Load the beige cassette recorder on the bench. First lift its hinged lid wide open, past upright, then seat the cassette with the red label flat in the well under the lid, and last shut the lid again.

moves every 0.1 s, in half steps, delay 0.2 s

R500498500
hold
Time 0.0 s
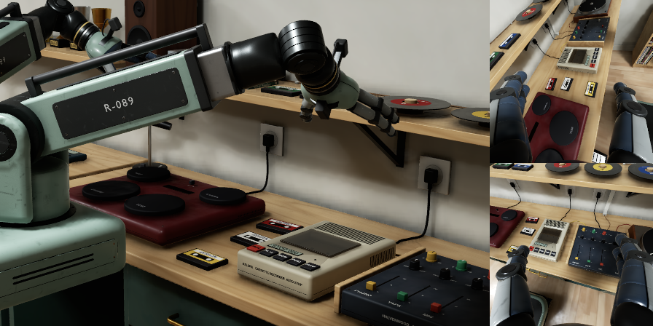C515 R543566581538556574589498455126t500425646i512574647m488574647e496540540 L446568692581555480459529414126t500575645i512426647m488426647e387542683

hold
L499498502
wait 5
R499504507497500500500t500501500i500499500m500499500 L506504499
R498530534486496502500t500512500i500488500m500488500 L531528497497494503500
R497560564472490500500 L559554493497488507500
R497582587462486500500t500511499i500489499m500489499 L583576489497484510500
R494592597457486499500t500507499i500490499m500490499 L591586489497480510500
R492594599456486501500t500506500i500489500m500489500 L594590485497480510500
R491596601454486499500t500506500i500488500m500488500 L594590485497480510500
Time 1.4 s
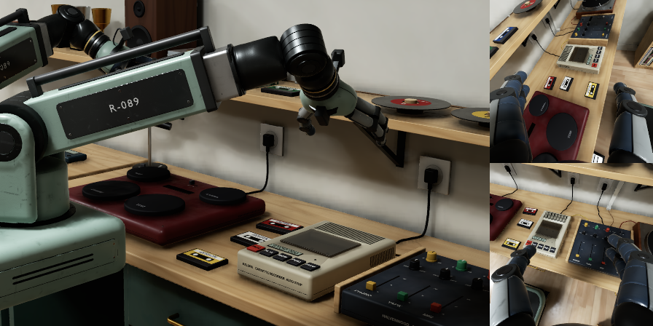C515 R542574589535565568591493459107t500437646i512562647m488562647e497542549 L454575691580557483462527411126t500575645i512426647m488426647e393546681

R491596601454486499500t500506500i500488499m500488499 L592592484497480510500
R491598601456484498500t500507500i500488495m500488495 L592592481497478510500
R490598599456486498500t500508500i500488490m500488490 L590592480498478509500
R488598598457486496500t500509500i500494493m500494493 L590592480498478509500
R487598600457486496500t500509496i500496493m500496493 L590592480498478509500
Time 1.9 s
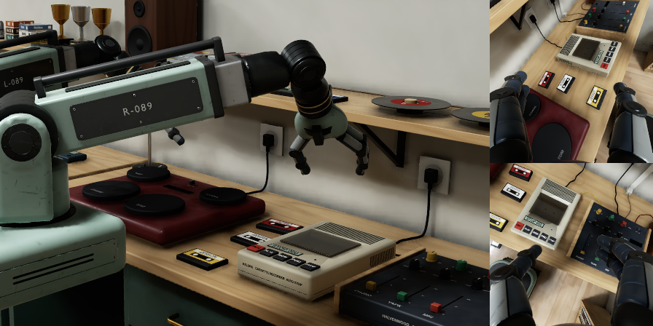C515 R541594609530583548594482472081t500446646i512544645m488544645e499549573 L473593689578562492473522406126t500575645i512426647m488426647e409558674

R485598598457484496500t500509493i500497495m500497495 L589594479497478507500
R485600598457484496500t500509489 L589594479498478506500
R485600598457486496500t500505493 L587594478498478506500
R482600599458486495500t500504494 L587596478501480506500
R482600599458486495500t500502499 L584594478499480504500
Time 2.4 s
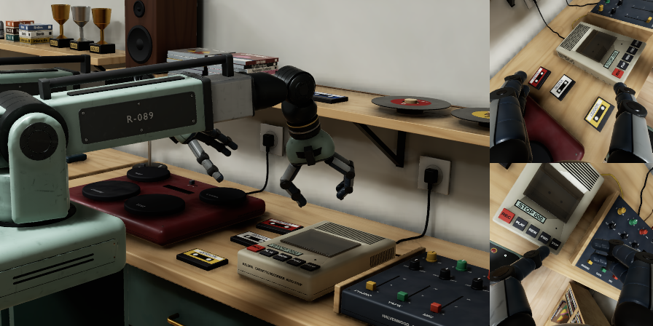C515 R538615628528593524596474489057t500460639i512534634m488534634e500560601 L491613685574567503487519403126t500575645i512426647m488426647e426571668

R482596593461486494500t500503502i500497499m500497499 L582592478499480504500
R485586583464488494500t500500499i500501500m500501500 L572582481499482504500
R488560557475492496500t500500498i500501500m500501500 L550556486
R492532532 L526528493500494500500
hold
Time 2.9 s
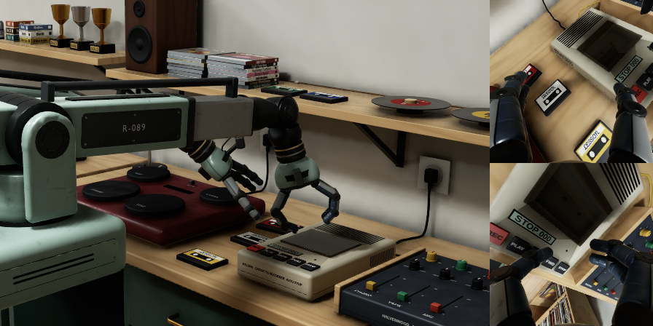C515 R535635647530595499595470506051t500465636i512533633m488533633e498575630 L508632681571570512500518402126t500575645i512426647m488426647e443585661

hold
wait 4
R500496500
hold
R500496500
hold
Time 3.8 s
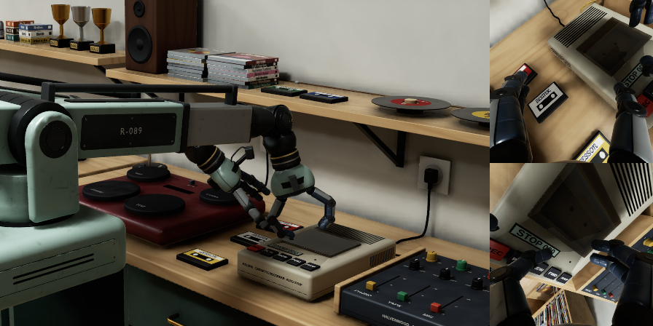C515 R534640650531595494595469510053t500465633i512534634m488534634e498579636 L511636680570570514503517402126t500575645i512426647m488426647e447588660

hold
R502516501 L505514494
R503532503 L509528489
R505540504 L509536489
R506534505 L506536492
R508522509 L501528496
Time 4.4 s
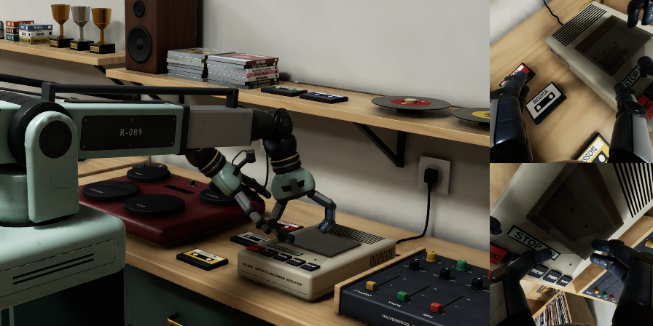C515 R535642651531595494595469510053t500465633i512534634m488534634e498580636 L512638679570570514503517402126t500575645i512426647m488426647e447590659

R513510513 L500520497
R516502515 L498514499
R516502515
R511500512 L500512500
hold
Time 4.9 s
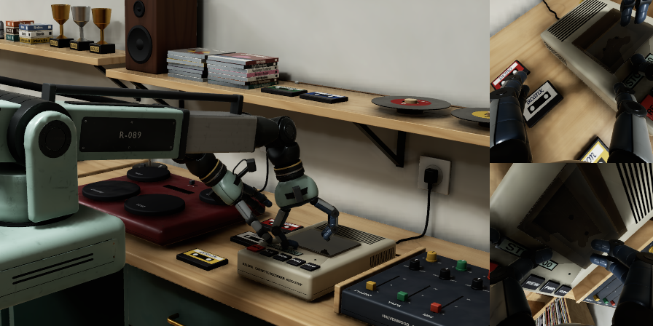C515 R537646653531595494595470510052t500465632i512534634m488534634e500584638 L513642678571569514503516401126t500575646i512426647m488426647e448594659

R505496507
R505490507
R505484507t500503500
R503476505 Lt500501500
R502464507499500494500t500505499
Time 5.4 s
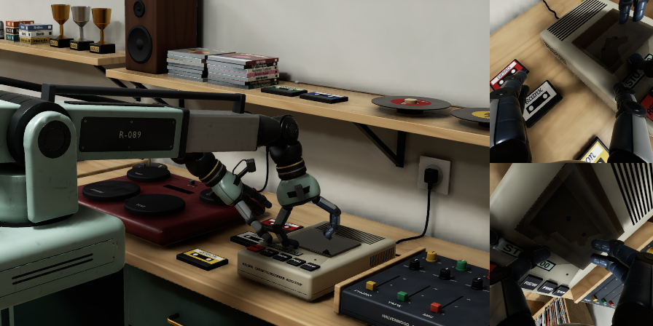C515 R537645653531595494595470510055t500462633i512534634m488534634e501584639 L513643678571569513503515401126t500575646i512426647m488426647e448594660

R502452507500500490500 L501506498
R507440513502500488500t500506498 L500494497t500501499
R517428521503500487500 L496476502506500502500
R528418533501500486500t500505499 L483452517507492498500t500502499
R537416543501500486500 L470432537506484492500t500501500
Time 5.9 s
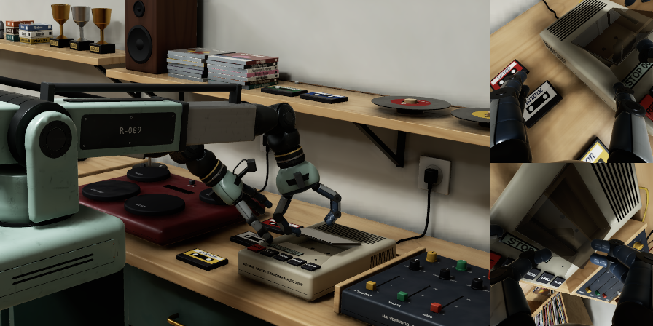C515 R538637654535593494593465511054t500464633i512534634m488534634e500579640 L513642678571570513503516401126t500575646i512426647m488426647e448594659

R549422554501500483500t500504500 L452430559506480492500t500500501
R557434563501500483500 L443438575505480491500t500499500
R563452568501500483500 L437446582505482494500t500499500
R565466570503498484500 L433450587505482494500
R558478565501498486500t500499501 L430452587505482494500
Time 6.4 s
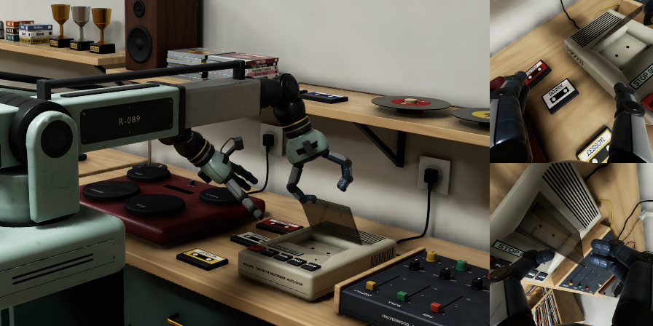C515 R546622664544590495589456511049t500468632i512534634m488534634e502568647 L505630688572566523514519403126t500575646i512426647m488426647e441586661

R546486552502498488500 L430454587505482494500
R520482523502500491500t500498501 L428456586505482494500
R497476497 L431458583505484497500
R487478487t500498500 L450468560504488498500
L471482533
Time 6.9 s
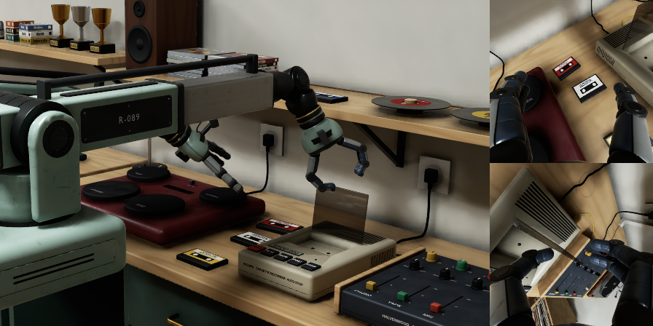C515 R556618674551586496585449511051t500466633i512534634m488534634e508566657 L491621706571562534526521406126t500575645i512426647m488426647e430580669

hold
hold
hold
hold
hold
hold
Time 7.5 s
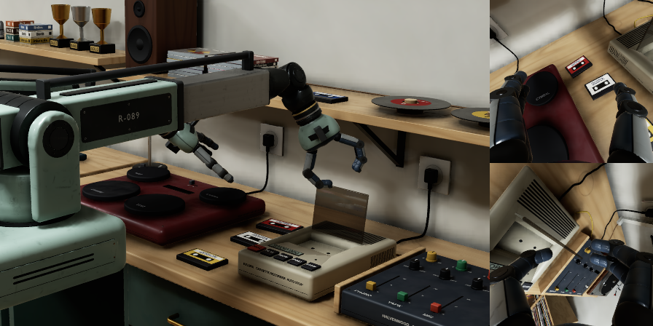C515 R554616672552585497585449511053t500465633i512534634m488534634e506564655 L486618712570561538530522407126t500575645i512426647m488426647e425578673

L501498498
hold
L501498498
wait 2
R470516525512496504500t500496507i500507512m500507512 L476486527501494498500
R444534550525494510500t500482512i500524513m500524513 L455474553503488497500
R430550577536496513500t500472511i500533510m500533510 L436462577504484495500
R433558590542500515500t500471506 L430458585504482495500
R439562595543504517500i500514500m500514500 L428456586507482495500
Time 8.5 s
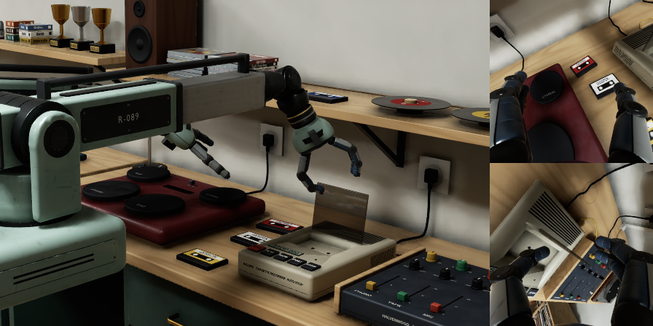C515 R549619677549587504586450509078t500454642i512549645m488549645e504565655 L482616717569560541534523409126t500575645i512426647m488426647e423577674

R444562596545508518500t500490500 L431460583505484497500
R444564596543512519500 L450470560505488497500
R442566595542514521500
R443570593542514521500
R445574594541514523500
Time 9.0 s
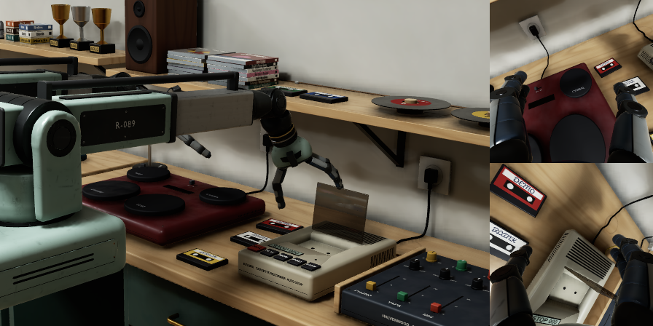C515 R537632697540587528592461491123t500429645i512569646m488569646e498575659 L469609732566557549544524413126t500575645i512426647m488426647e414572682

R447576591540516524500
R454572583535514523500
R468550559526510516500 L500498500
R481528533
hold
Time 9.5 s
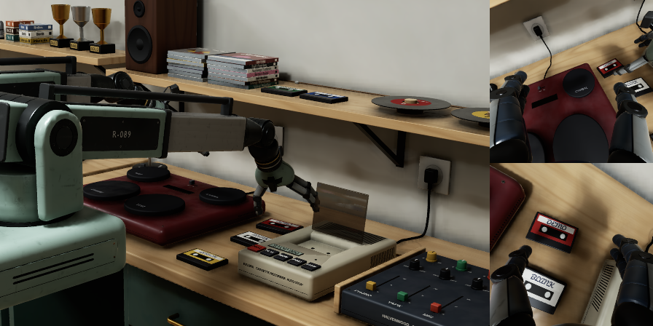C515 R526647716531583547594480473123t500429645i512569646m488569646e494590666 L469608733565556550545525414126t500575645i512426647m488426647e413572683

hold
hold
hold
R496516512509506508500
R488532524517512511500
R486544527520514511500
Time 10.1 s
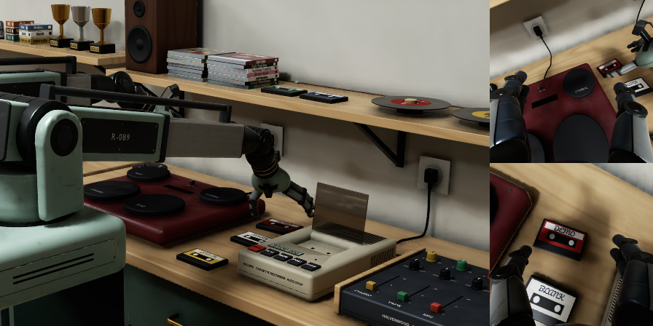C515 R525649719529581550594484471123t500429645i512569646m488569646e493594667 L469608733565556550545525414126t500575645i512426647m488426647e413572683

R486544524517512508500
R489538517512508504500
R492530509506506502500
R495520503
hold
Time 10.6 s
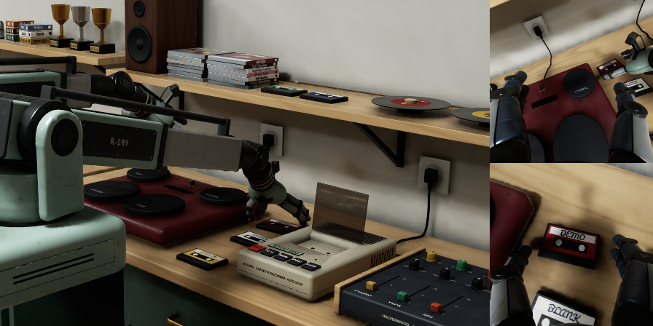C515 R522657723529577556593493463123t500429645i512569646m488569646e492603668 L469608733565556550545525414126t500575645i512426647m488426647e413572683

hold
R500500500
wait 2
Rt500513500i500488500m500488500
Ri500487500m500487500
Rt500513500i500488500m500488500
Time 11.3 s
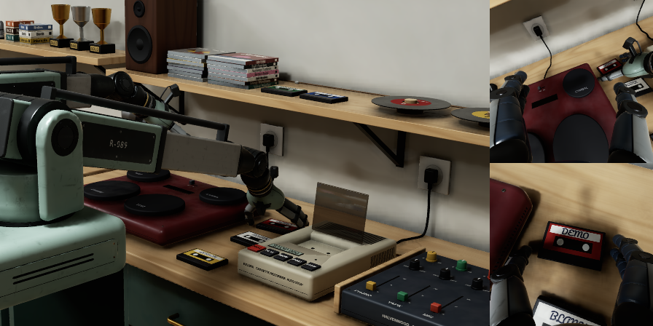C515 R522659724529577557592494461123t500429646i512569646m488569646e491605669 L469608733565556550545525414126t500575645i512426647m488426647e413572683

Rt500508500i500488500m500488500
Rt500506500i500495500m500495500
Rt500494500i500495500m500500501
Rt500501501i500497500m500495500
Rt500515502i500487500m500484501
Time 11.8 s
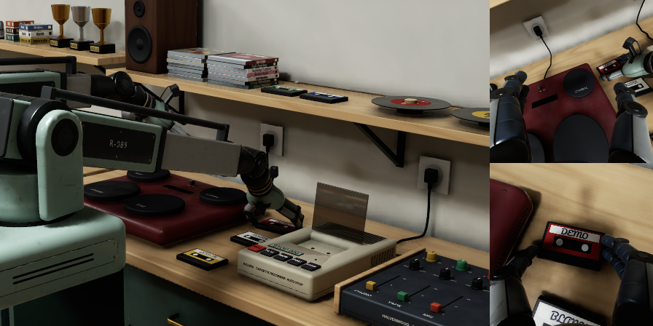C515 R522659724529577557592494461096t500440645i512552647m488556646e491605669 L469608733565556550545525414126t500575645i512426647m488426647e413572683

Rt500532500i500476499m500473499
Rt500536498i500475497m500471498
R501494498t500535497i500480497m500467497
R505480494498498499500t500531497i500490498m500464497
R507460485497498497500t500526498i500498500m500466499
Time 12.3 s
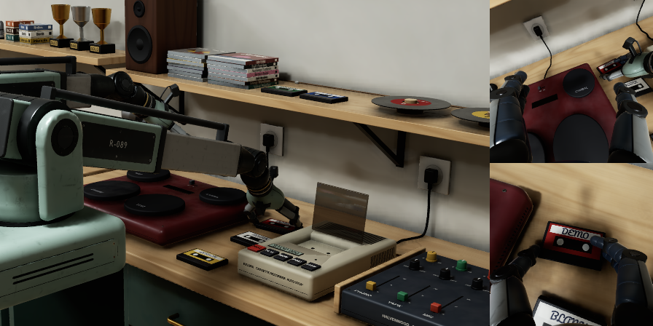C515 R522659724529577557592494461082t500444646i512532646m488556646e491605669 L469608733565556550545525414126t500575645i512426647m488426647e413572683

R507440472496498499500t500521499i500504501m500468499
R507440469496498499500t500515500i500508502m500472500
R505458478t500510501i500510502m500475501
Rt500507501i500510502m500478501
R501492496t500506501i500509501m500480501
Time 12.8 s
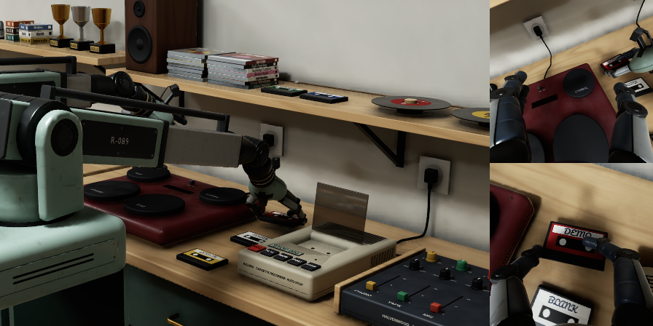C515 R523652720529578556592493462078t500447646i512526645m488559646e492598666 L469608733565556550545525414126t500575645i512426647m488426647e413572683

Rt500506500m500481501
Ri500504500m500482501
R498494493
R492480463497502500500
R484462428496504502500
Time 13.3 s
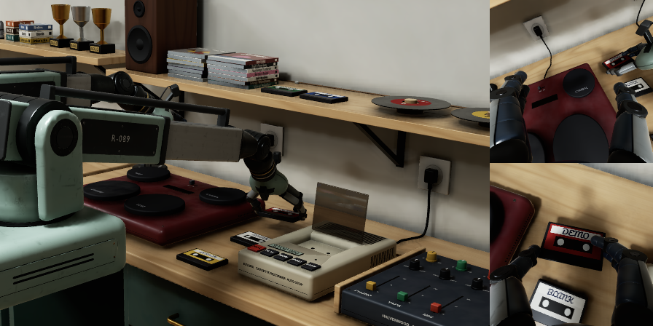C515 R523649719529578555593492463087t500443645i512537647m488556646e492596665 L469608733565556550545525414126t500575645i512426647m488426647e413572683

R479448398495504503500m500483500
R476444386493504505500
R481448380493506505500m500484500
R488452378492506507500
R499456376489508507500
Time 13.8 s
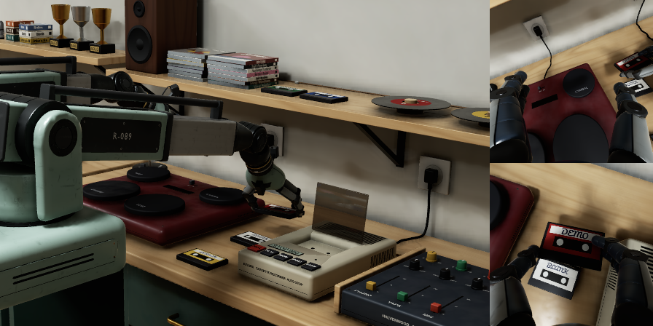C515 R520643705529580553592493461088t500442645i512538647m488555646e488589653 L469608733565556550545525414126t500575645i512426647m488426647e413572683

R515462376488508508500t500511501m500483500
R539470385487508507500
R563476392485508509500
R583484403485508509500m500484500
R593492410484508510500
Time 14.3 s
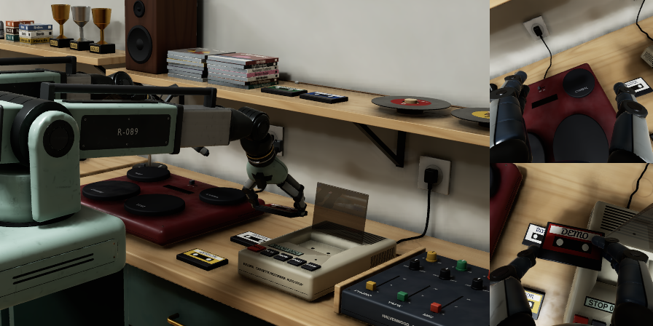C515 R521634680527585546590494457088t500442645i512538647m488555646e488580634 L469608733566556550545525414126t500575645i512426647m488426647e413572683

R583510418484506510500
R570526428484506510500
R544538451488504508500
R523542472
R509540489
